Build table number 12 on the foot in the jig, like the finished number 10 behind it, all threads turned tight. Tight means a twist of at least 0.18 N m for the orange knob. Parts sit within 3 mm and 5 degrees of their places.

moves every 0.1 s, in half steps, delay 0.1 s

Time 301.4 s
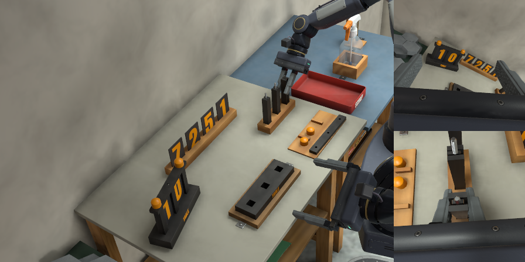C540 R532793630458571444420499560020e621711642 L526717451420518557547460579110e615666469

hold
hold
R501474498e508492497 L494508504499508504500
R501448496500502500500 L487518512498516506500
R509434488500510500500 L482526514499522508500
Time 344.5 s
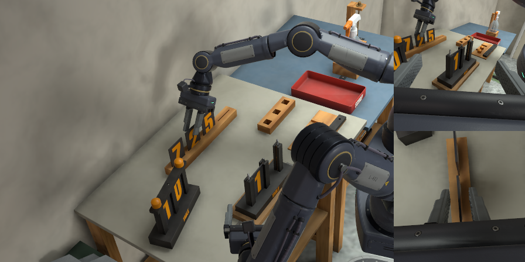C540 R455792588468585457420500560028e549722599 L500754473508512599600500492110e534684442

R504498501500500500472
hold
hold
hold
hold
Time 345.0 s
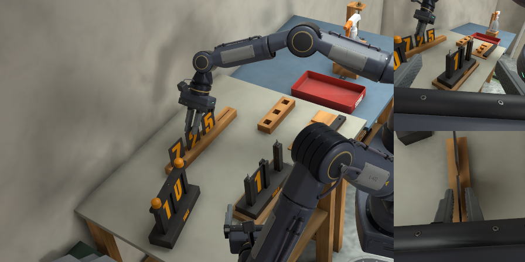C540 R455792588468585457420500560010e549722599 L500754473508512599600500492110e534684442

hold
hold
hold
R504472500
R505444498
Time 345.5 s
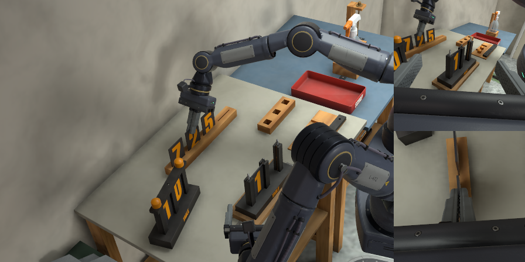C540 R455792588468585457420500560002e549722599 L500754473508512599600500492110e534684442

R515420489
R529414475
R548414458e545410505
R562426445500498500500e555408502
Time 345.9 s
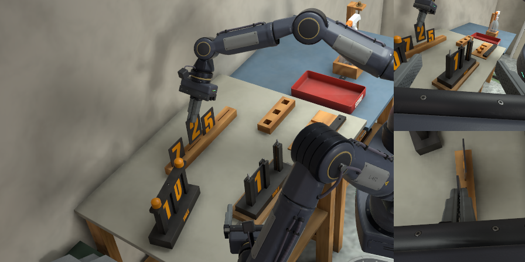C540 R458776585468585458420499560002e552712598 L500754473508512599600500492110e534684442

R572432435
R574438434
R577446433
R582452431
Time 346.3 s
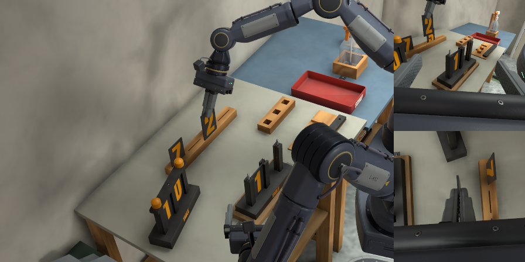C540 R472763572468585458420499559002e565692598 L500754473508512599600500492110e534684442

R582458431
R582460433499498497500
R586464432
R590468434
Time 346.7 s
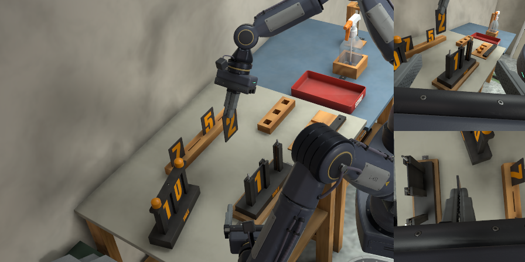C540 R489754558468585457419500559002e579678594 L500754473508512599600500492110e534684442

R595474438
R592484443500498500500
R582502454
R562518466
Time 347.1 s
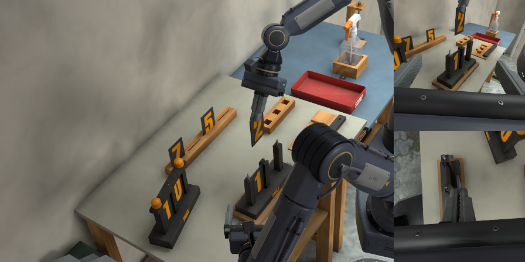C540 R508750545469585457419500558002e594669591 L500754473508512599600500492110e534684442

R537530482
R515534495
R504530501
R501520503
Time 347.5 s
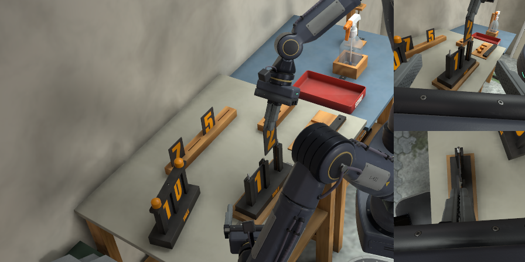C540 R514756542469585457419500558002e597668590 L500754473508512599600500492110e534684442

R504508501
hold
hold
R502498501
hold
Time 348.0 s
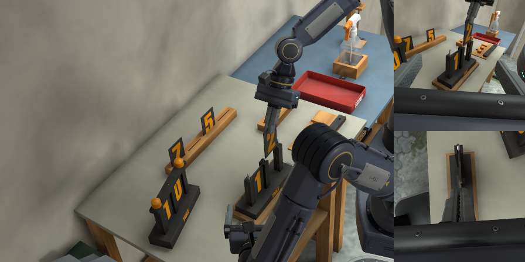C540 R514758542469585457419500558002e596669590 L500754473508512599600500492110e534684442

R502502501
R499506502497500501500
R501508503
R502510501
R504510501
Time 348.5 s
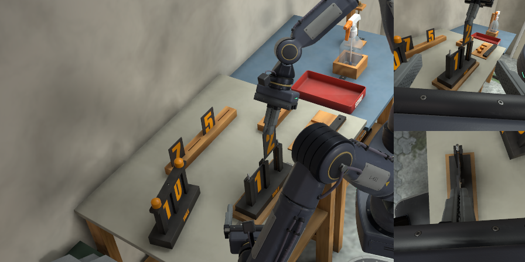C540 R514759542469584456419500558002e595669591 L500754473508512599600500492110e534684442

R502510501
hold
hold
R504498501
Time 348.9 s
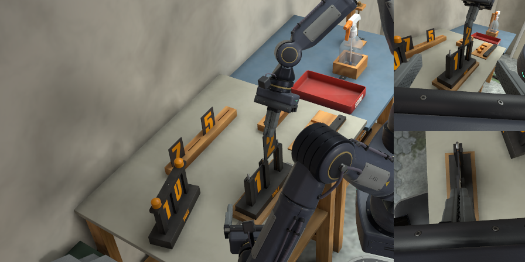C540 R514762542469584456419500558002e594670591 L500754473508512599600500492110e534684442

hold
R504504501
R504520501
R504538501
R504548501
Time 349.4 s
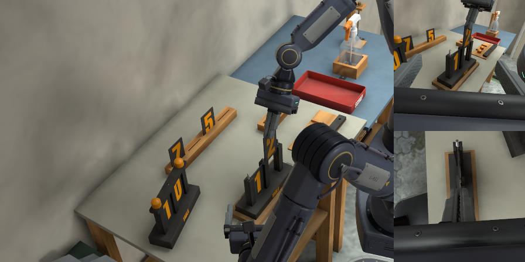C540 R514764542469584456419500558002e593670591 L500754473508512599600500492110e534684442

R502552501
R504554501e463520512
R504552501502500501500e465522512
R504548501
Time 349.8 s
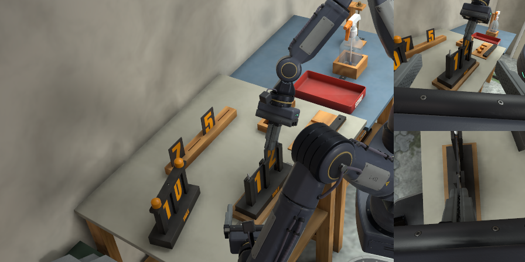C540 R514775542469584456419500558002e586673592 L500754473508512599600500492110e534684442

R504544501
R504534501
R502520501
R502508501
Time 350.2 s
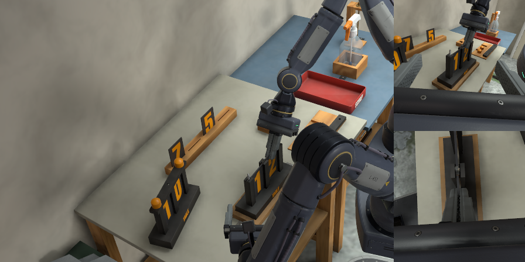C540 R514784542469585457419500558002e580678594 L500754473508512599600500492110e534684442

hold
hold
R502500501500502500518
hold
R504500501500500500500
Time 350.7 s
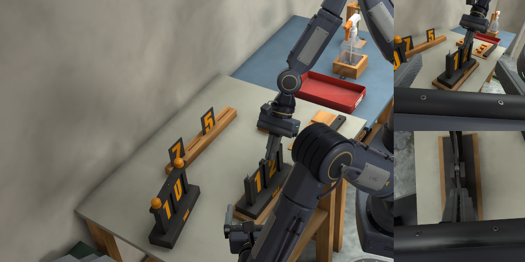C540 R514784542468585457419500559002e580678594 L500754473508512599600500492110e534684442

hold
hold
hold
R503492503
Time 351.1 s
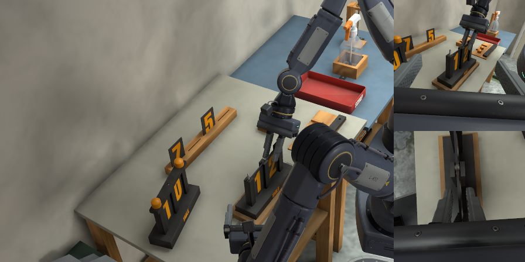C540 R514785542469585457419500558020e580678594 L500754473508512599600500492110e534684442

R510474512
R522456528500500500526
R540452547499500502500
R554464566497500503500
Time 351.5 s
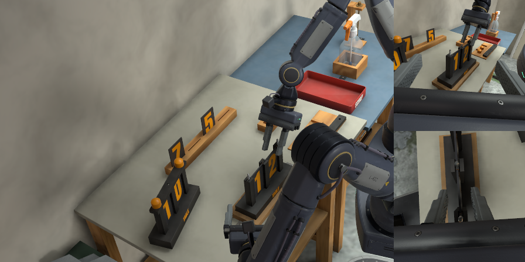C540 R517779546469585457419500558042e585676595 L500754473508512599600500492110e534684442

R564488578494500504500
R569510582494502504500
R576524581495502502500
R578528575495500502500
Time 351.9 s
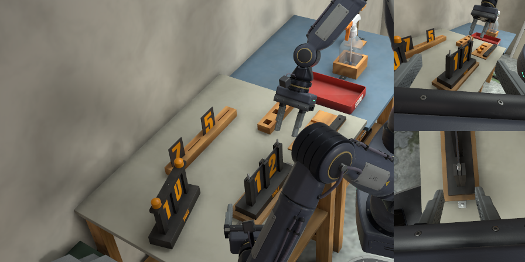C540 R529777562466582454420499559046e601673605 L500754473508512599600500492110e534684442

R581532574497500503500
R583534573497502503500
R583534573497502503500e561516532
R583534573494502504500e557518530
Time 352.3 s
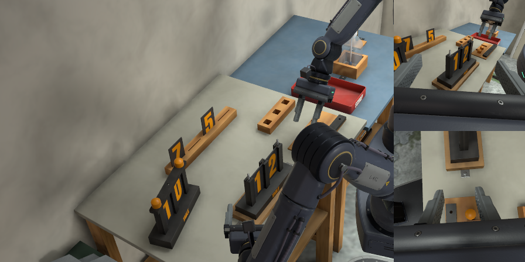C540 R545784577464580452420499560046e613675612 L500754473508512599600500492110e534684442

R584536571494502504500e551520528
R581538568494502504500e543522527
R579540567494502504500e541526528
R573538562493502506500
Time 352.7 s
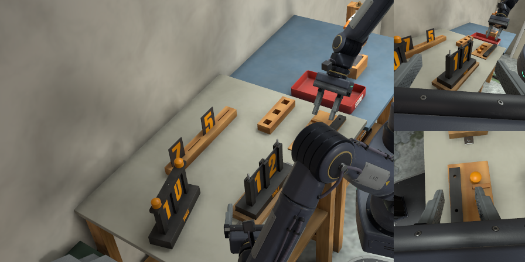C540 R562792592460577449421500561046e624679618 L500754473508512599600500492110e534684442

R558532550494502504500
R543524534495500502500
R522510515
R510504506500500500500
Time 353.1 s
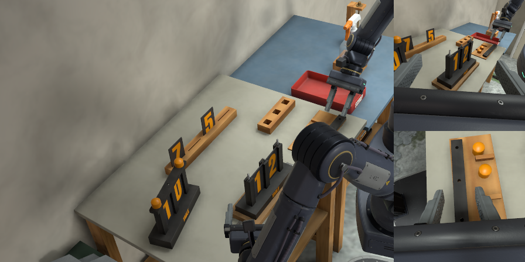C540 R572798601458573446421500562046e631684624 L501754473508512599600500492110e534684442

hold
hold
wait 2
R499498497
hold
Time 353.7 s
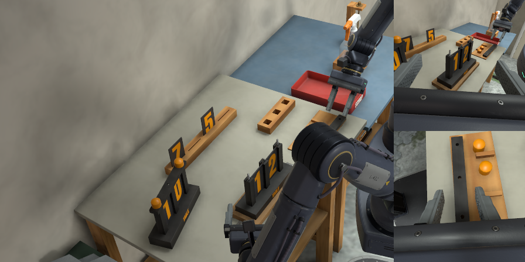C540 R573798602458573447421500562046e631685624 L500754473508512599600500492110e534684442

hold
hold
R490518488
R480536475
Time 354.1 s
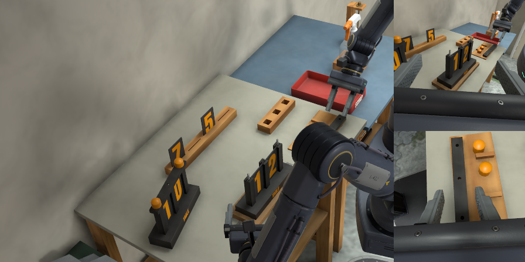C540 R572798601458573447421500562046e631685624 L500754473508512599600500492110e534684442

R472546466
R476544467
R478540468
R484532475
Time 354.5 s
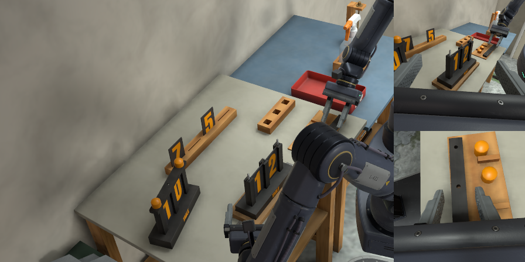C540 R567806595458573446421500562046e627693632 L500754473508512599600500492110e534684442

R491518484
hold
hold
R502498501500500500460
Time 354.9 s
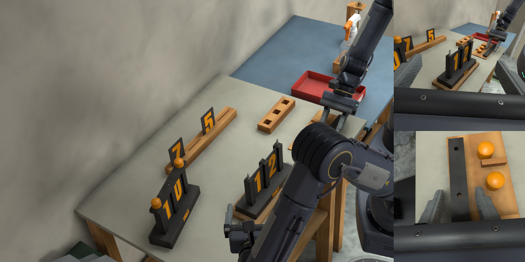C540 R565811592458573446421500562046e624699636 L500754473508512599600500492110e534684442

R502500501500500500460
R502500501500500500460
hold
hold
R501498498500500500465
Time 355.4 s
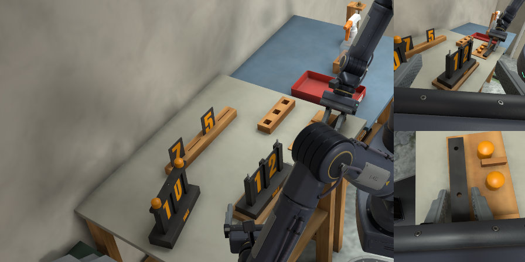C540 R565811592458573446421500562028e624699636 L500754473508512599600500492110e534684442

hold
hold
hold
R502500501
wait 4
R503474499
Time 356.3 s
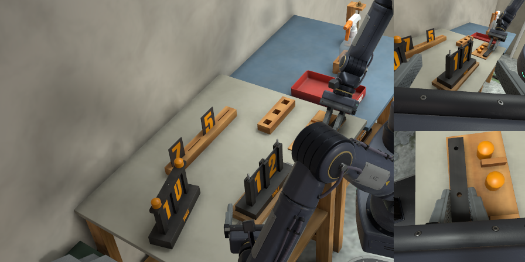C540 R565811592458573446421500562026e624699636 L500754473508512599600500492110e534684442

R501448498
R492428488
R480418475
R466414459
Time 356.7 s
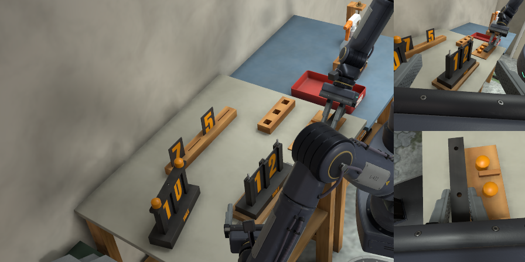C540 R564800591458573447421500562026e625690629 L501754473508512599600500492110e534684442

R457418449499498502500
R452424445
R449428442
R446432441
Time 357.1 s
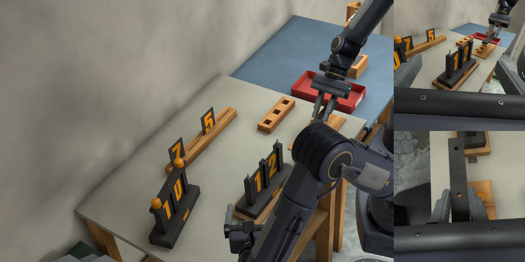C540 R555784580458573446421500561026e624677616 L500754473508512599600500492110e534684442

R442436439
R438442438499498502500
R437446435
R434450436
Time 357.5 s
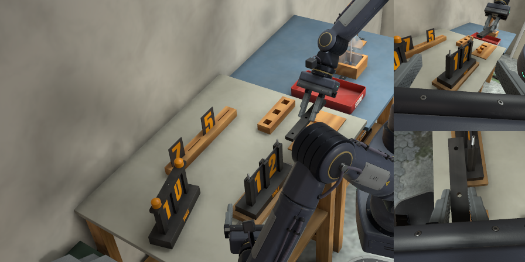C540 R542771567459573446420500560026e621672608 L500754473508512599600500492110e534684442

R433452434
R431460433497498501500
R428470432e432510499
R424490430500498500500e415516497
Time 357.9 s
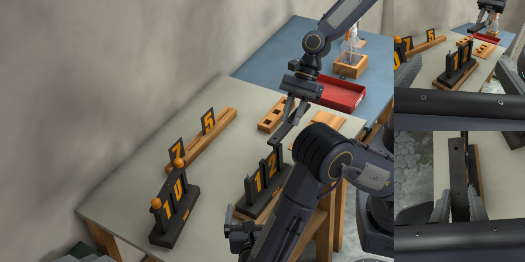C540 R528762553459573445420500560026e613671606 L500754473508512599600500492110e534684442

R424506430e404518487
R428520436
R440526445500500500500
R464534467
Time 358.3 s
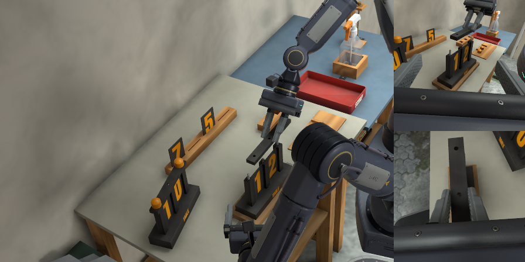C540 R512764539460573445419500559026e594675603 L500754473508512599600500492110e534684442

R485536488
R500530500 L504498501
R503518503
hold
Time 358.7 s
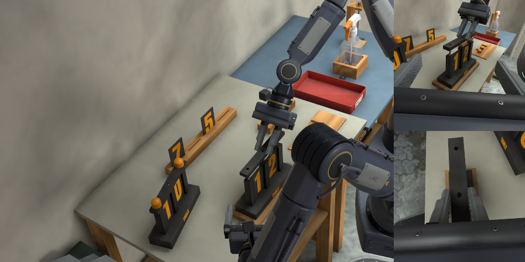C540 R509771535460573445419500559026e584679601 L500754473508512599600500492110e534684442

hold
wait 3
R504498501
R506498502
hold
